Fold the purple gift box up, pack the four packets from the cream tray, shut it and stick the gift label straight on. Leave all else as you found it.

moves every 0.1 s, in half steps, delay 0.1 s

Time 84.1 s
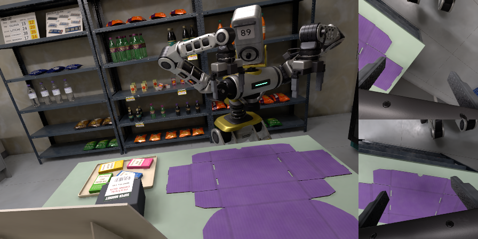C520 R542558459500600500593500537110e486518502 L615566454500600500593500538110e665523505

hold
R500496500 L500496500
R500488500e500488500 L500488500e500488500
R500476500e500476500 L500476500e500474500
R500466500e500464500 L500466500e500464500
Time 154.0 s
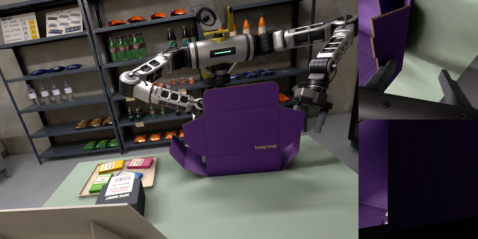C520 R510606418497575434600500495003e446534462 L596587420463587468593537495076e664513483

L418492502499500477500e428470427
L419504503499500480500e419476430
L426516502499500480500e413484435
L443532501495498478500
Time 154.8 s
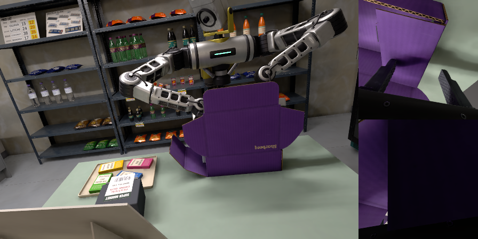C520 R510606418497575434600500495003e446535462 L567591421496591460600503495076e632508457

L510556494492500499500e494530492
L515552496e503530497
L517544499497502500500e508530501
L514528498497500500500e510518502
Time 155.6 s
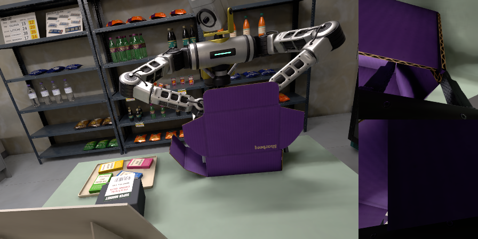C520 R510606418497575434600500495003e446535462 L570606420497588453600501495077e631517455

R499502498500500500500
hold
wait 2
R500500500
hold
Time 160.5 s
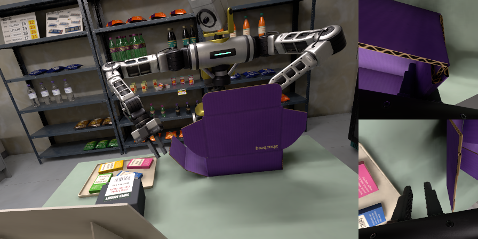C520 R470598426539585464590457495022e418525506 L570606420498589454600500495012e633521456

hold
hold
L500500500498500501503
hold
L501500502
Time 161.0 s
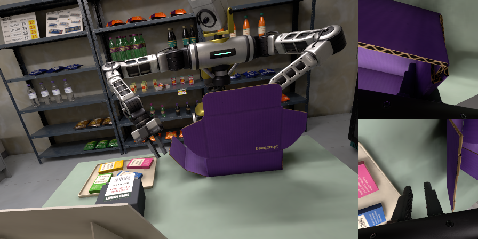C520 R470598426539585464590457495022e418525506 L570606420497588453600500495015e633521456

L501500502500500500497
hold
hold
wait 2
L500500500500500500494
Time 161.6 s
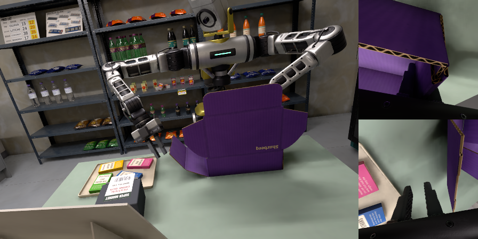C520 R470598426539585464590457495022e418525506 L571606420497588453600500495013e633521456

hold
hold
hold
L500506500
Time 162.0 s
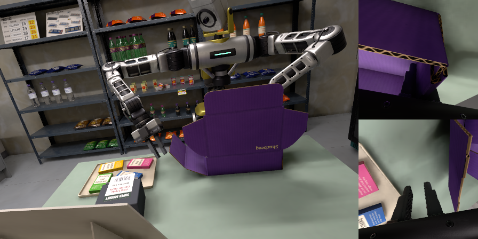C520 R470598426539585464590457495022e418525506 L571606420497588453600500495009e633521456

L500510500500500500500
L500512500
L502512499
L503518500
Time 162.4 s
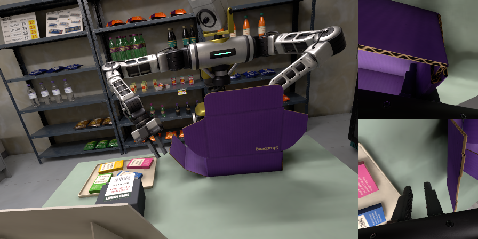C520 R470598426539585464590457495022e418525506 L571607420498588453600500495009e633521456

L503524500
L506530500e496512498
L506534500
L506534500
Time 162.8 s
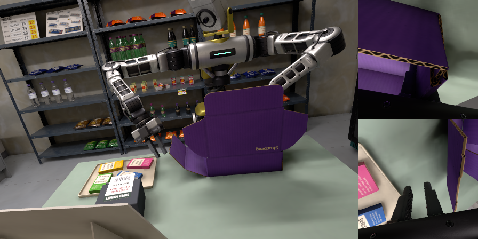C520 R470598427539585463590457495022e418525506 L571608420497588453600500495009e633522456

hold
hold
L506534500
L506536500
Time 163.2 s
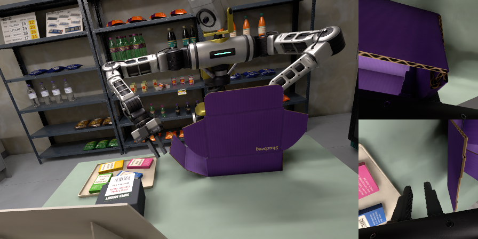C520 R470598427539585463590457495022e418525506 L571608420497588453600500495009e633522456

L507538499
L508540501
hold
L507540499
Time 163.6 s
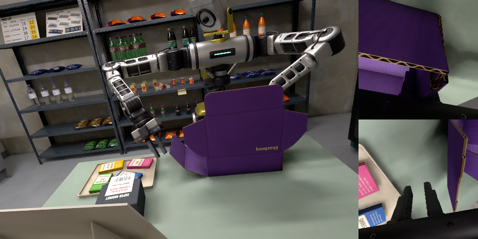C520 R470598427539584463590457495022e418525506 L571608420497588453600500495009e633522456

L507542499
hold
hold
L507540499
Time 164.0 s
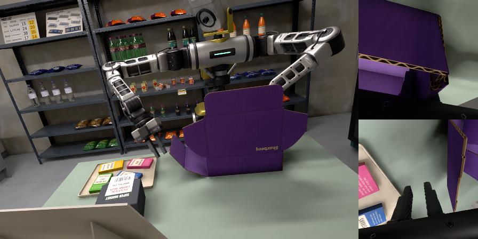C520 R470598427539584463590457495022e418525506 L571608420497588453600500495009e633522456

L506528500
L503518500
L503516500
hold
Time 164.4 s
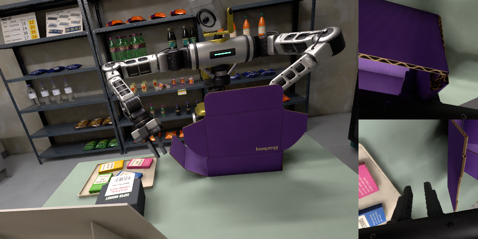C520 R470598426539585463590457495022e418525506 L571608420497589454600500495009e633522456

hold
hold
L503516500500500500504
L503518500
L504522499
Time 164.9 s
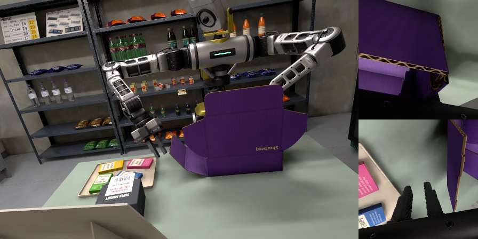C520 R470598426539585463590457495022e418525506 L571608420497589454600500495013e633522456

L504524499
L506526498
L506528498
L506530498
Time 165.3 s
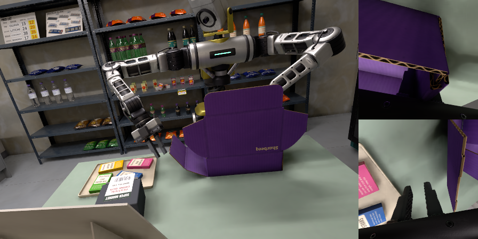C520 R470598426539585463590457495022e418525506 L570609421497589455600501494013e633522456

L507532496
L509534498
L509536498
hold
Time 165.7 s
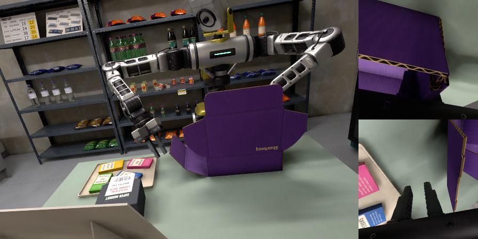C520 R470598427539585463590457495022e418525506 L570609421496589455600501494013e633522456

L507532496
L507522496
L505512496
L505510496e495502497
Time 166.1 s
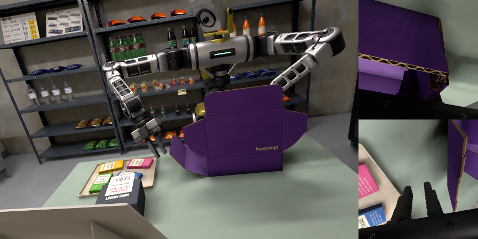C520 R470598426539585463590457495022e418525506 L570609421497590456600501494013e633522456

Le496504498
L505512496
hold
L505512496496500498496
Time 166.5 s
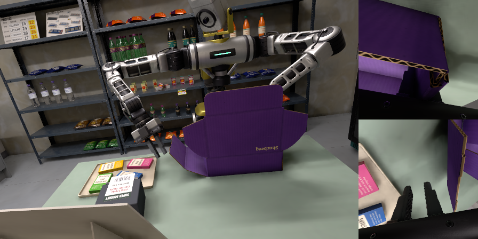C520 R470598426539585463590457495022e418525506 L570609421497589455600501494013e633521456

L503506497
L500500497
L500496497
hold
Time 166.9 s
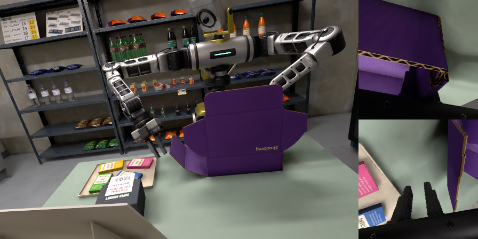C520 R470598426539585464590457495022e418525506 L571608421498589455600500495009e632521456

hold
L500500500
hold
hold
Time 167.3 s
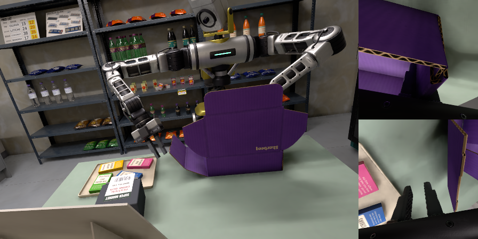C520 R470598426539585464590457495022e418525506 L571608420497589454600500494009e633521456

L500506500
L500512500
L502516499
L503520500
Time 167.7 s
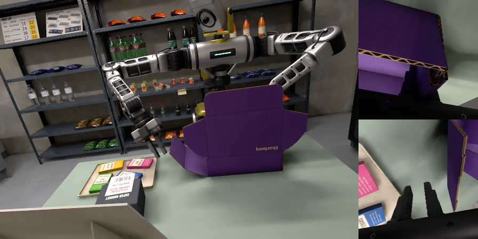C520 R470598426539585464590457495022e418525506 L571608420497589454600500494009e633521456

L503524500
L503530500
L504534502
L506538500
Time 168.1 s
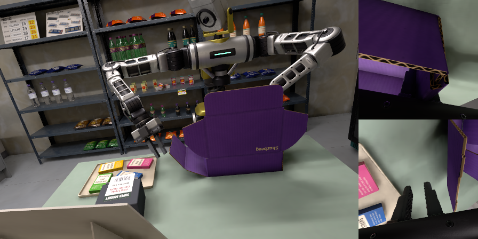C520 R470598426539585463590457495022e418525506 L571609420497589454600500494009e633522456

hold
hold
L504536499
hold
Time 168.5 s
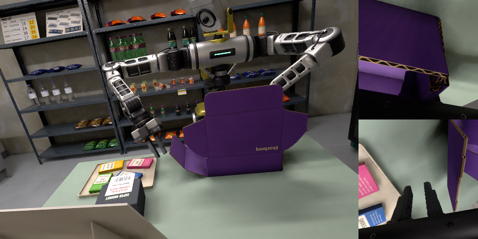C520 R470598427539585463590457495022e418525506 L571609420497589455600500495010e632522456

hold
hold
hold
hold
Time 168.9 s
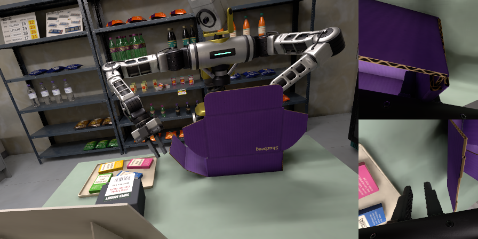C520 R470598427539585463590457495022e418525506 L571609420497590456600500495010e632522456

hold
hold
hold
hold
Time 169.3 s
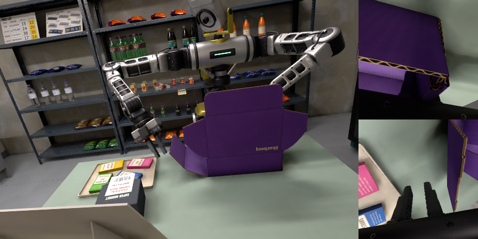C520 R470598427539585463590457495022e418525506 L571609420497590456600500495010e632522456

hold
hold
hold
hold
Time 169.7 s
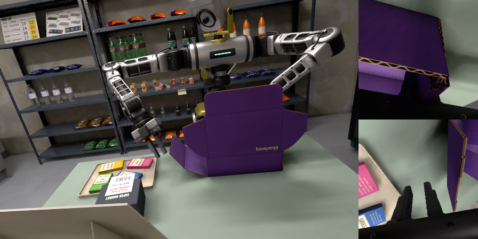C520 R470598427539585463590457495022e418525506 L571609420497590456600500495010e632522456

L506534498494500500504
L506536498
L506538498
hold
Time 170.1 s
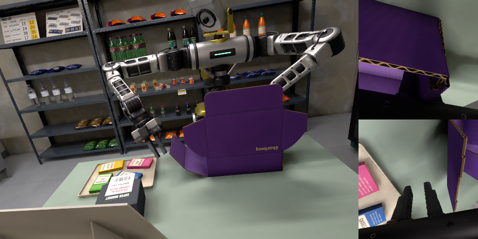C520 R470598427539585463590457495022e418525506 L570609420497590456600500495014e632522456

L506540498
hold
L507540496
hold
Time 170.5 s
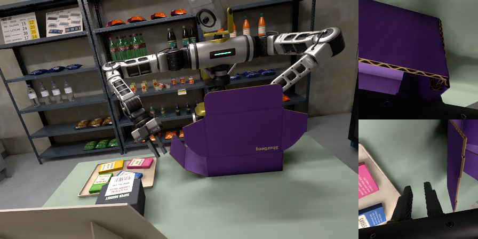C520 R470598427539585463590457495022e418525506 L570609421497590456600501494014e633522456

hold
hold
L510542497493498495518
L510542497492500491500
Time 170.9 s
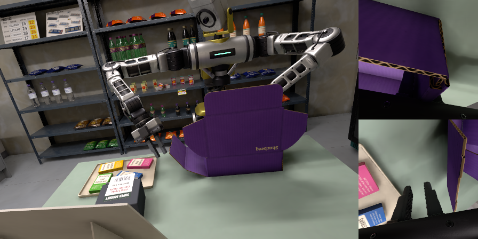C520 R470598427539585463590457495022e418525506 L570609421497590457600501494018e633522456

L513540497491500487500
L515540496490500485500e472520489
L516540497491498484500
L516538497491498484500
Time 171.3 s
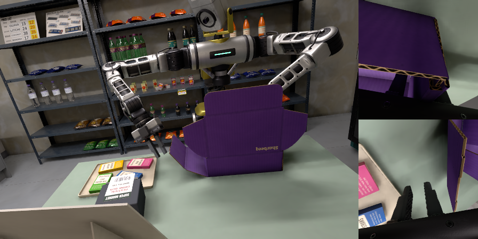C520 R470598427539585463590457495022e418525506 L572609420503590456600493494032e630521455

L513540497492500488500
hold
L510538497
L510538497490498495500
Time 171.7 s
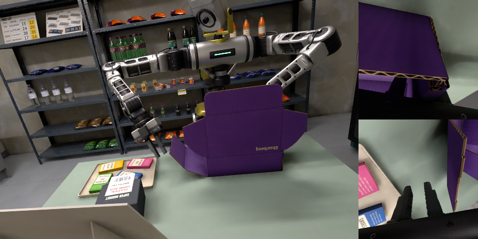C520 R470598427539584463590457495022e418525506 L572610421508590456599488494032e628521454

hold
hold
L503528497493498504500
L499516498493498511500
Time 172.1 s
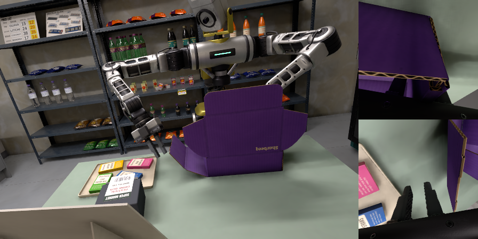C520 R470598427539584463590457495022e418525506 L572609420508589456599489494032e628521454

L497504497492498512500
L495496497493500511500
L495492497495500510500
L496492498495500507500
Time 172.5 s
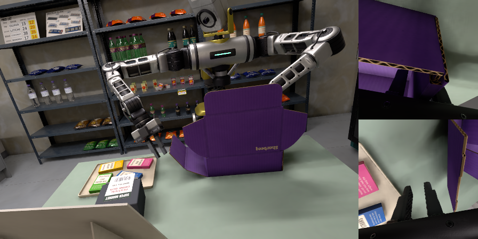C520 R470598426539585464590457495022e418525506 L571609420500590455600497494032e631521455

L497494500
hold
hold
hold
L500502500500498500476
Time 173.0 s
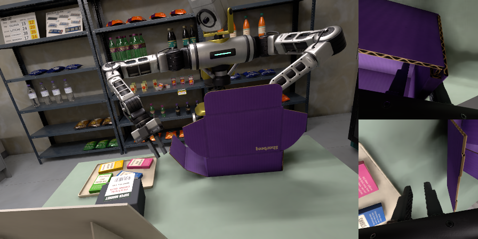C520 R470598426539585464590457495022e418525506 L571607420498589454600500494032e633521456

hold
hold
hold
hold
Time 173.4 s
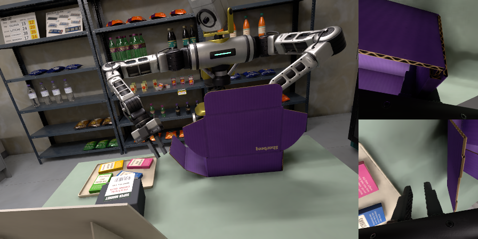C520 R470598426539585464590457495022e418525506 L571607420498589454600500495009e633521456

L500508500500500500500
L500514500
L503522500
L503528500
L503532500
